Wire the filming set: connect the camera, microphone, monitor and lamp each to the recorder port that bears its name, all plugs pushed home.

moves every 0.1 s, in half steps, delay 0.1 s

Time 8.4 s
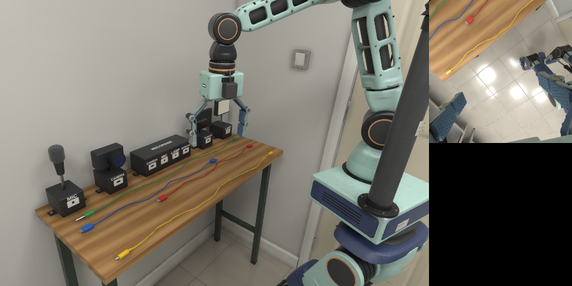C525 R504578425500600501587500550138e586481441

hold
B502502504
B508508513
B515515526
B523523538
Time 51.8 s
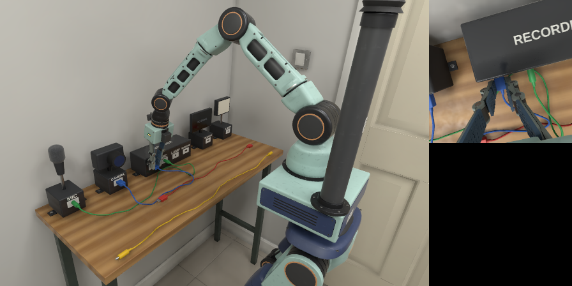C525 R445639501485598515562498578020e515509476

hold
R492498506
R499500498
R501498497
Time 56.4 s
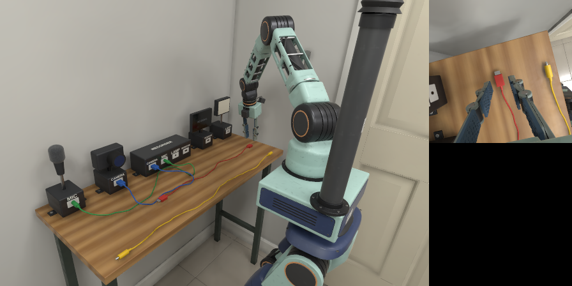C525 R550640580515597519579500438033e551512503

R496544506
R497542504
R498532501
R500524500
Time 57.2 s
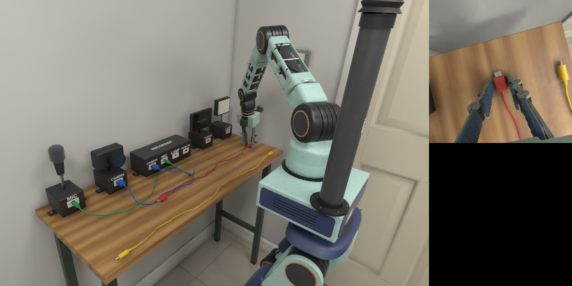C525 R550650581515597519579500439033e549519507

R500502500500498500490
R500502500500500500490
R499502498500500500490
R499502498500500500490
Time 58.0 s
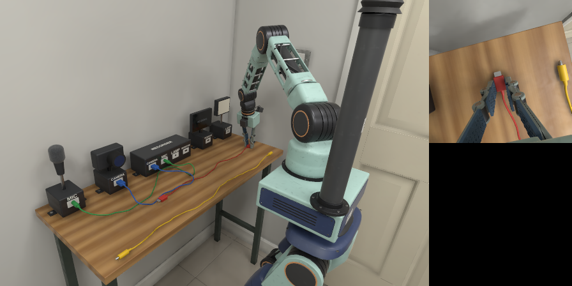C525 R550650581515597519579500439020e549519507

hold
hold
R498474501500498500500
R496446502500492500500
R490428503500474500500
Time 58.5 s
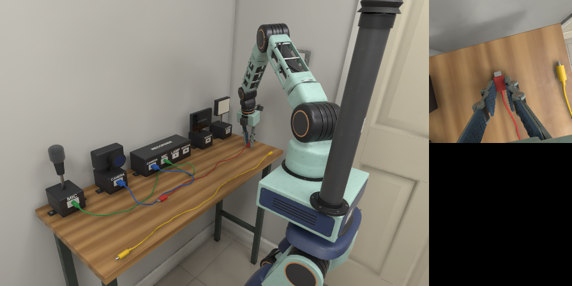C525 R549644581514597520581501441020e550515505

R482428504498452501500
R478444504498440501500
R476462505500434500500
R472478502500432500500
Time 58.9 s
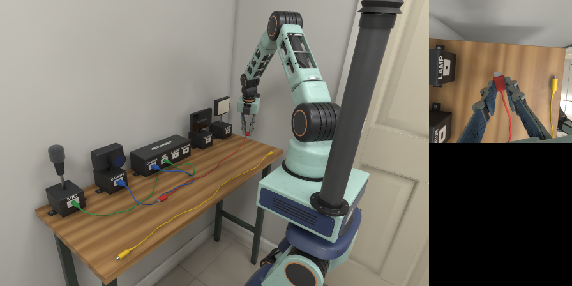C525 R545632582505597524598500480020e559507501

R467482501500432500500
R462486494498432501500
R453490485498430501500
R439498470500432500500e536502505
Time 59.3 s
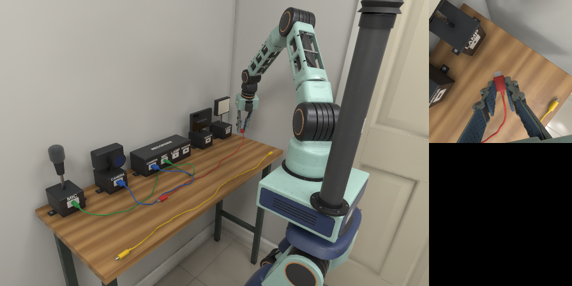C525 R536629580493597523595500532020e568506501

R424506453500434500500e522502505
R413516440498442501500
R408524440498450501500
R413536462500464500500
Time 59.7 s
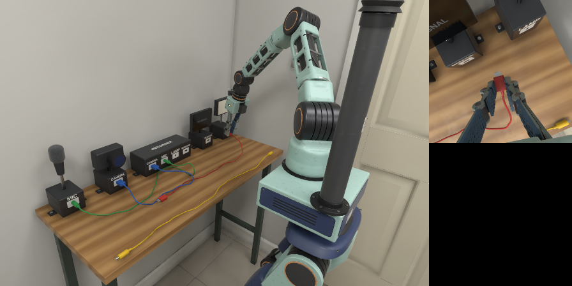C525 R518632569484597517572499569020e569507502

R421544488499476503500
R444542507499488503500
R465532515
R483516511
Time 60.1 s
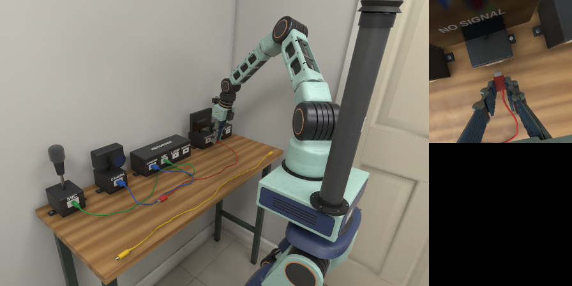C525 R505640568481597515563500577020e562515508

R495506503500500500500
hold
hold
R501498502
R498498505502498499500
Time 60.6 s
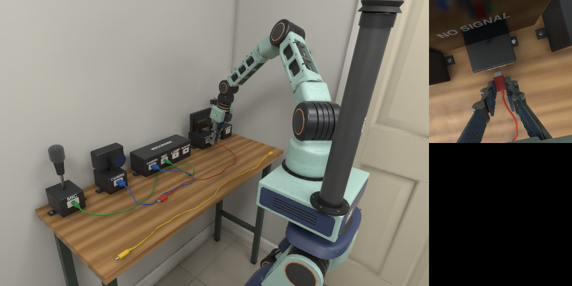C525 R504641569481597515563500577020e562516508

R495498507502496499500
R494500505
R492500506
R492500506
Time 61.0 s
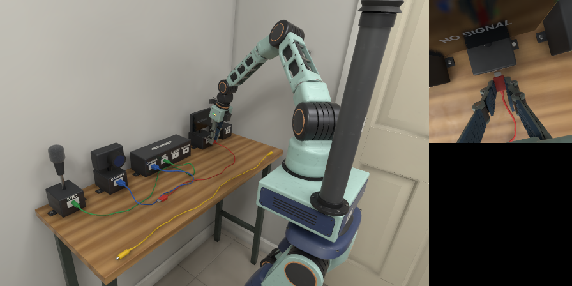C525 R503641570482597515562500578020e561517509

R492500506
R490498507
R488498508
R487498511
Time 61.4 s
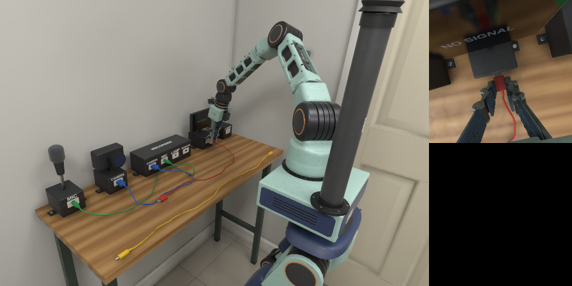C525 R502641571483597515562499578020e560518509

R484498512
R485498514503500501500
R481498516
R478496515
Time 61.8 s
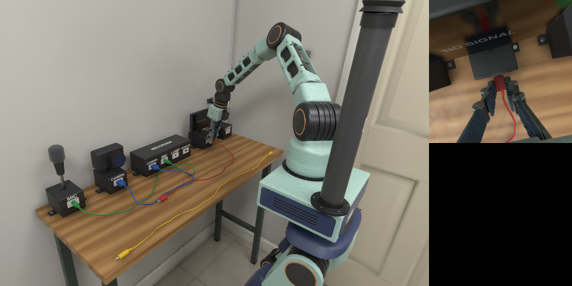C525 R501641572483598514562499578020e558519510

R482496513501500502500
R480496514
hold
hold
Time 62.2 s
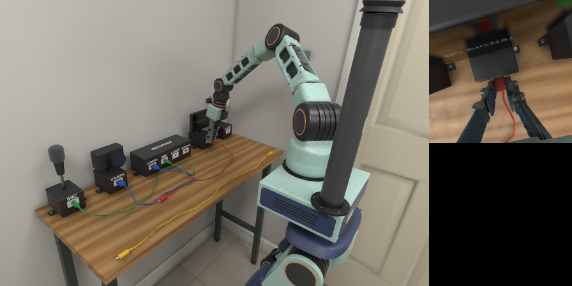C525 R501641572485598513562499578020e558520510

R492498506
R501498502
R502498499
R502498499501500502514
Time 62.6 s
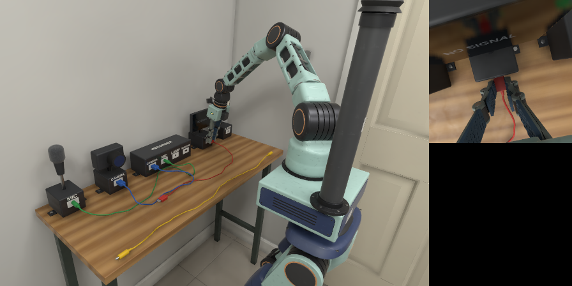C525 R501641572483597515562499578020e559519510

hold
hold
hold
hold
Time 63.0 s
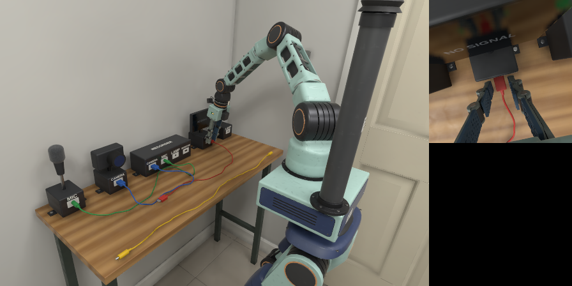C525 R501641572482597515562500578034e559518509

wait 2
R506474495
R509450482500496500500
R498450450500482500500
R478468417500468500500
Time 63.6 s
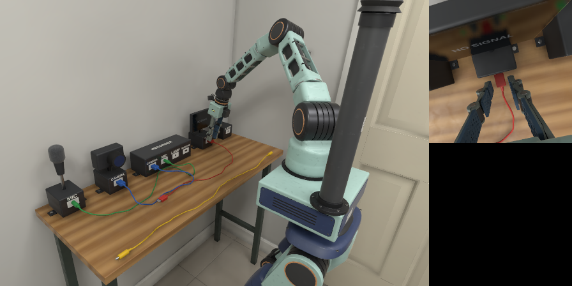C525 R503634569482597514560499580034e562511505

R463484400500458500500
R455494393500454500500
R450500389498452501500
R449502387498450501500e497490490
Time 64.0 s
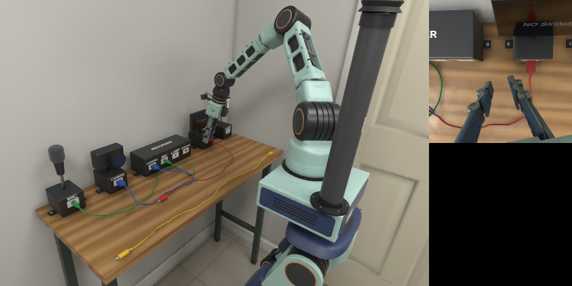C525 R494631547478597509532499595034e562505499

R453502389497450499500e495494494
R454500391497452499500e488496493
R452500388498452501500e483496493
R452500388498452501500e479500494
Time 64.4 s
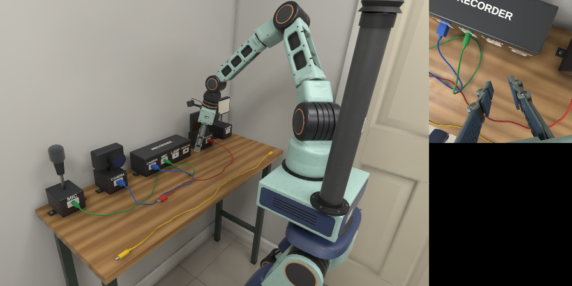C525 R484631522477597500495499600034e559503497

R453500389498452501500
R453502389498450501500
R452502388498450501500
R453502389498452501500
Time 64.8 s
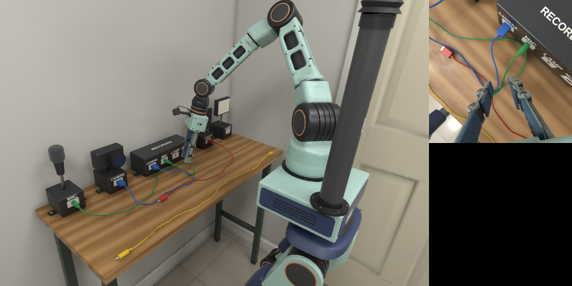C525 R474631498478597491459499591034e552504496

R452500388498452501500
R455502393498454501500
R458508400498456501500
R465516415498462501503
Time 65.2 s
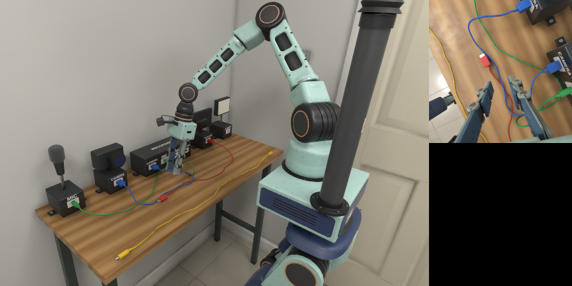C525 R464632474483597483429500571034e540507494

R477528444500476500500
R489534472500488500500e469528509
R496524491e487520511
hold
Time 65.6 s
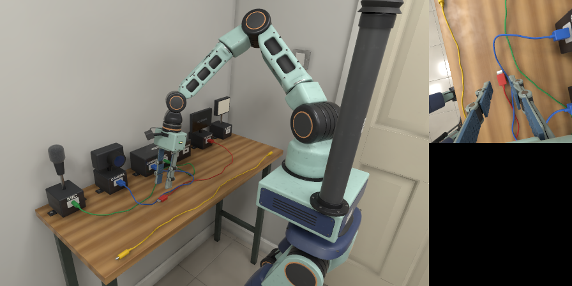C525 R459638463486597481419500558037e533512495

hold
hold
hold
hold
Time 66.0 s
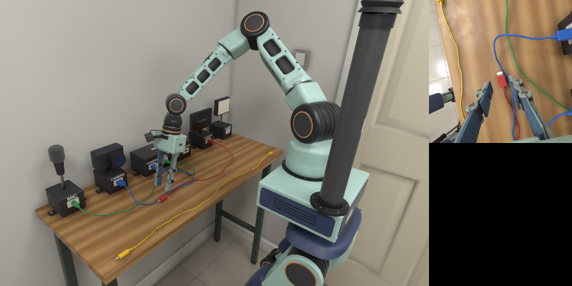C525 R459638463486597481419500558037e533512495

R503516501500500500494
R504534503
R504540503498498501500
R502536504
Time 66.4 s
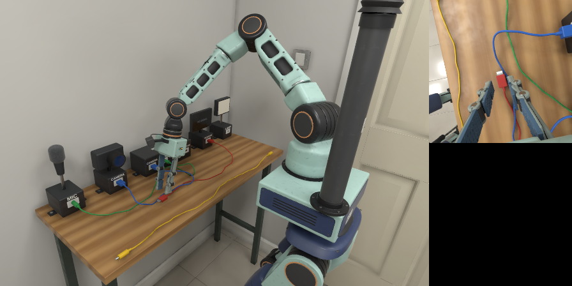C525 R460644463486597480418500558031e531516497

R502528504500500500500
R500520500
R500512500
R500506500
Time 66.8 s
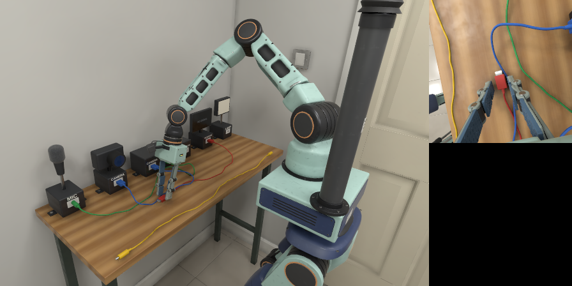C525 R460648464486597480418500558031e529518497

hold
R500500500
R501500502500500500469
hold
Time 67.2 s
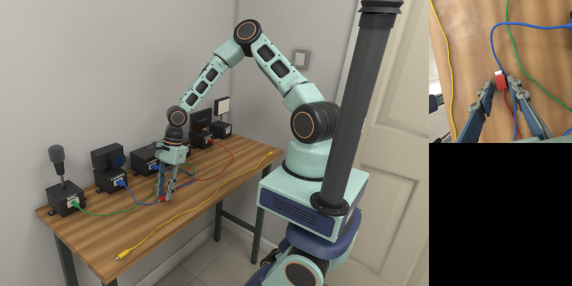C525 R460649464486597480418500558029e529518497

hold
hold
hold
hold
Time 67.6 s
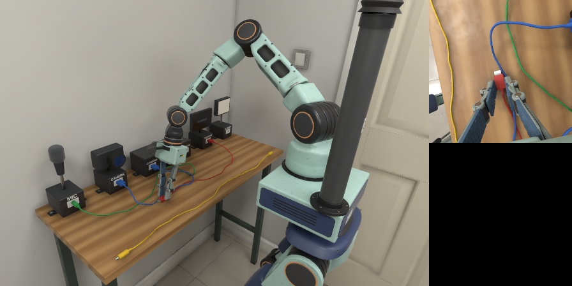C525 R460649464486597480418500558020e529518497

hold
hold
R498470501500504500500
R496440506500514500500
R496430520500536500500
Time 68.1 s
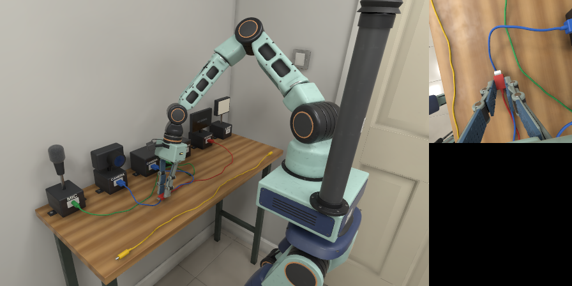C525 R460642464485597481421500562020e532514496

R494438529499556498500
R492454537499566498500
R491468540500572500500
R495478545502572499500
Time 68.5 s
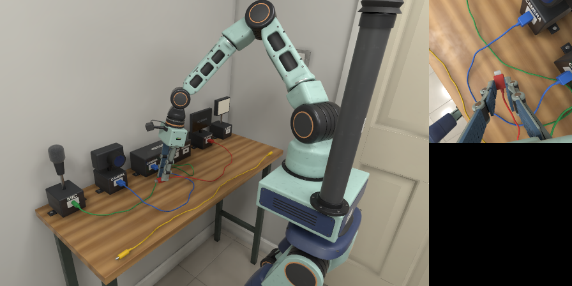C525 R458632472478597489459500591020e536502486

R500482551502572499500
R513488567502572499500
R527492583500572500500
R541498598500564500500
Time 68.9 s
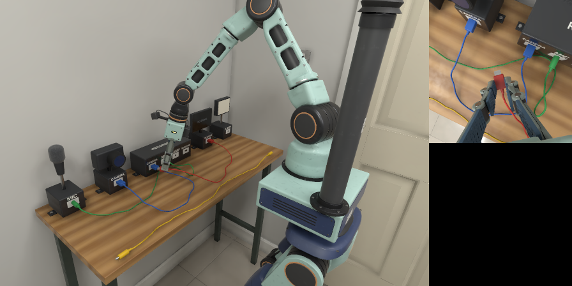C525 R461629486476597503512500599020e535495477

R554504607502554499500e520494508
R563508612502544499500e527500523
R567512610502536499500
R565512606501532502500
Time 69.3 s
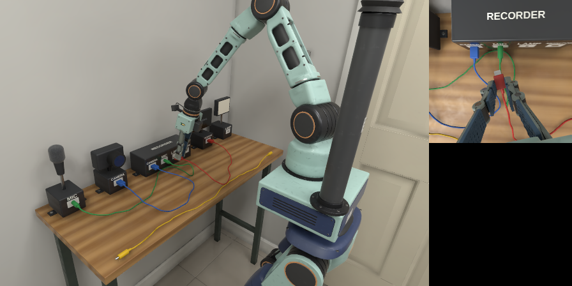C525 R473630510478597511546500589020e541495481

R563514607501530502500
R543524602502524499500
R517536590502520499500
R491538564502512499500
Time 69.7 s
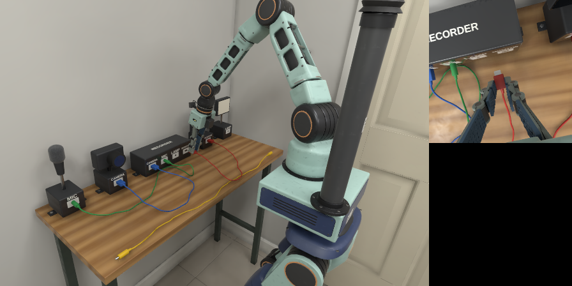C525 R483636532480597515562501578020e544501490

R479532539
R484516517
R493504504
hold
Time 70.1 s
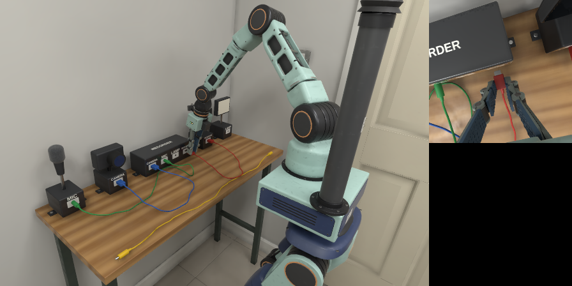C525 R480640537481597516563500577020e540506493

hold
hold
R498500501
R495500504501500502500
R492500506
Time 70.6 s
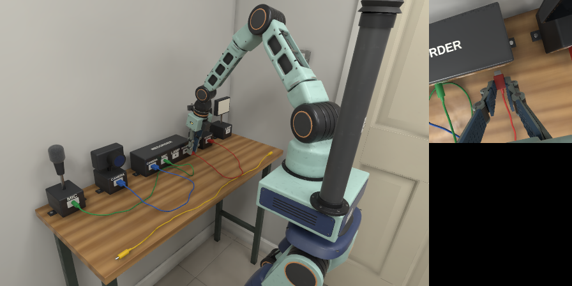C525 R479640537481597516563500577020e540506493

R492500506
R491500504
R492500506
R490500507
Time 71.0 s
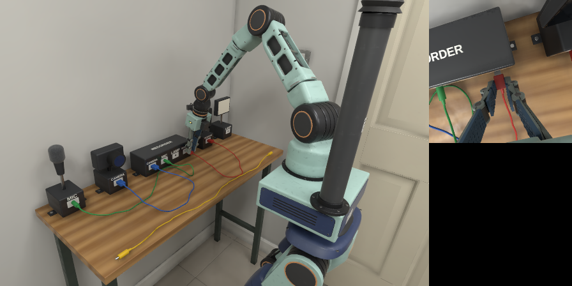C525 R478640538480597516563500577020e540507494

R488500508
R487500511
R484500512
R482498513501500502500
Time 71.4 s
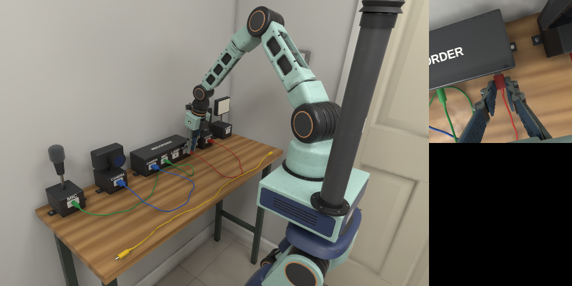C525 R477640539481597515563500577020e539508495

R481498516
R479496517
R482496513
R480496514504500503500
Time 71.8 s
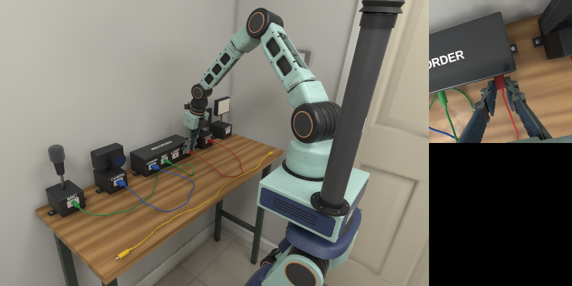C525 R476639540482597514563500577020e539509495

hold
hold
R492498506
R500498500
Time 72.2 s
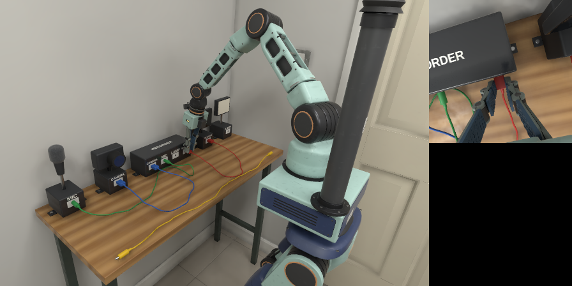C525 R476639540483598514563500577020e539509495

R502498499
R502498499501500502514
hold
hold
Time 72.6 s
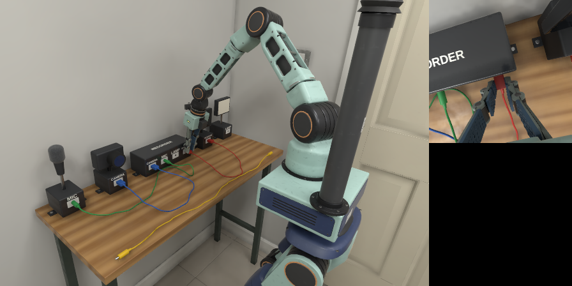C525 R476639540481597516563500577024e539507494

hold
hold
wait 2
R509474496
R522450491500504500500
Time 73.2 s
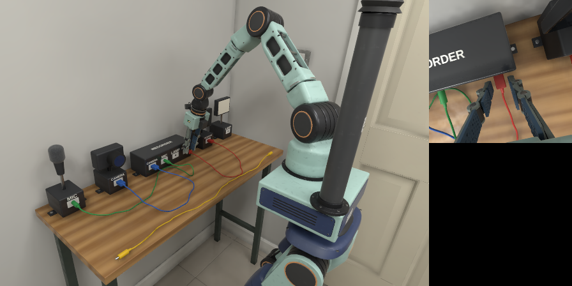C525 R477639539481597516563500577034e540506493

R555448498500520500500
R584468508497536499500
R601488520497546499500
R607498523500552500500
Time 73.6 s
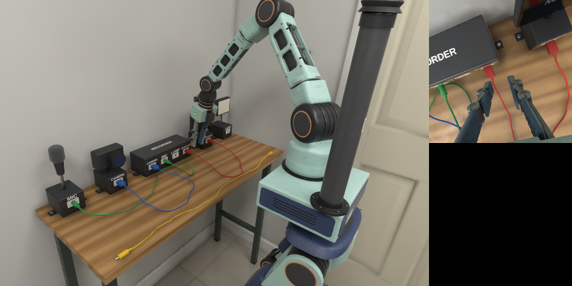C525 R490630540484597519577500564034e547497487

R610502524500554500500
R610502524499554498500
R611504526499552498500
R608504525499552498500
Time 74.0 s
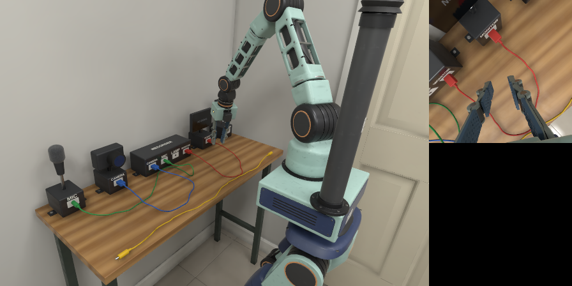C525 R515630545492597523596501529034e551494484

R610504524499552498500
R610502524501552497500
R610502524501554497500
R610502524500554500500
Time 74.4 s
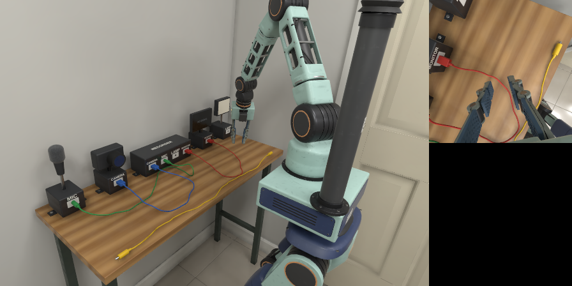C525 R538631551502597524599501489034e554493484

R610504524500552500500
R609504523499552498500e520510519
R597508522501548497500
R587516520501542497503
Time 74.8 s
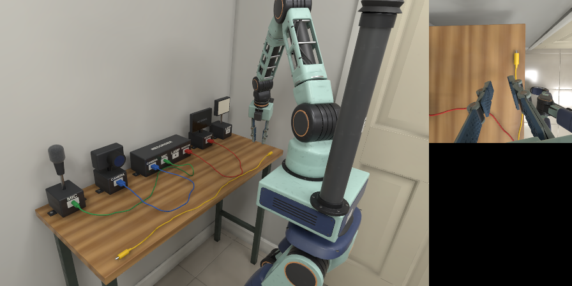C525 R562632556511597521588501452034e558495488

R558530514500528500500
R530536507500514500500
R510524502
hold
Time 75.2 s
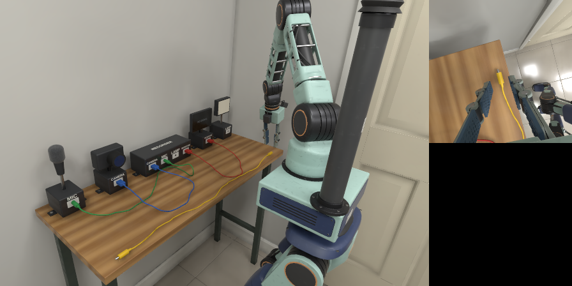C525 R573638559515597518577500436037e559500494

R500500500
hold
hold
hold
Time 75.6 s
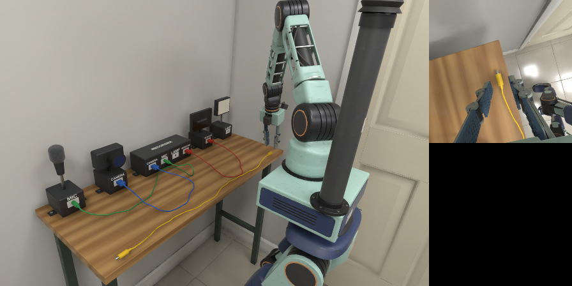C525 R573638559515597519577500437037e559500494

R497518504502500499489
R496536506
R498544505499498498500
R499540503
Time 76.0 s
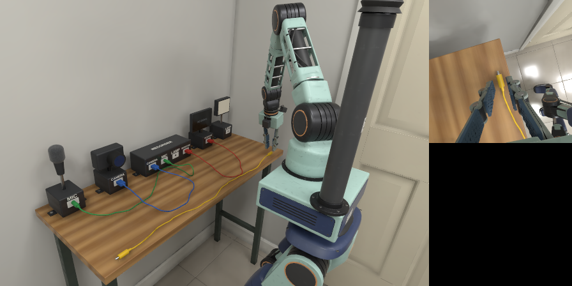C525 R573644560515597519578500437026e557504498

R498534501
R498524501
R500514500
R499506498
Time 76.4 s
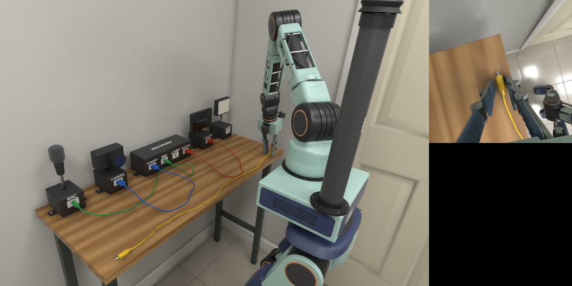C525 R573650560516597519578500437026e556508501

hold
hold
R500502500
R500502500500500500474
hold
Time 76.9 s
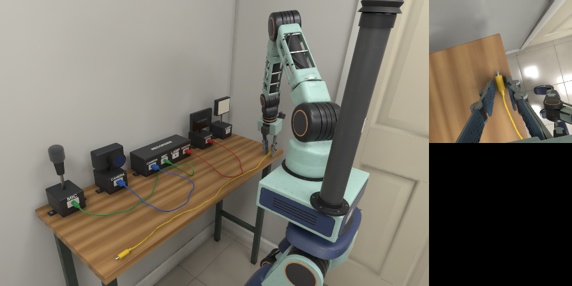C525 R572650560515597519578500437023e556508501

hold
hold
hold
hold
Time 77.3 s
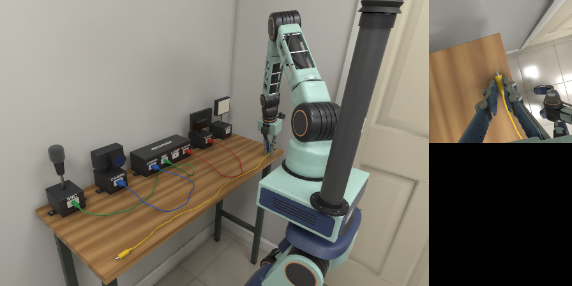C525 R572650560515597519578500437012e556508501

hold
hold
R499470503
R495442504500494500500
R484432517500478500500
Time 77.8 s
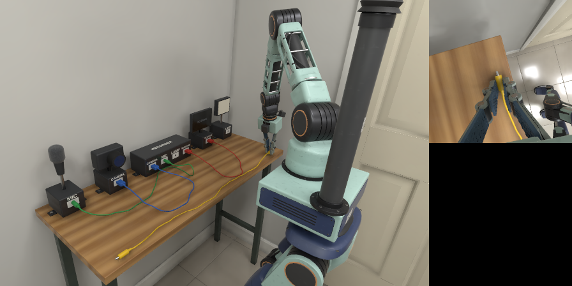C525 R572644560515597520579500439012e557504498

R473440531500462500500
R465460542498452501500
R461480543498448501500
R459492544500446500500
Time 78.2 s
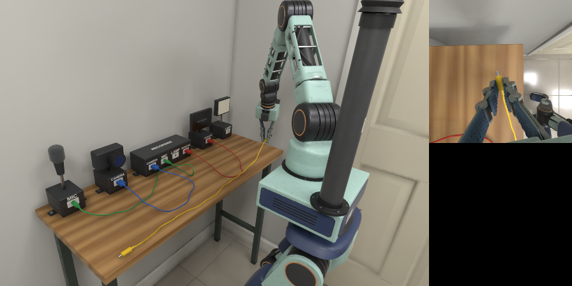C525 R565635568508597523595500468012e564500495

R458496542501446502500
R459498544501446502500
R462498545501446502500
R460498542501446502500
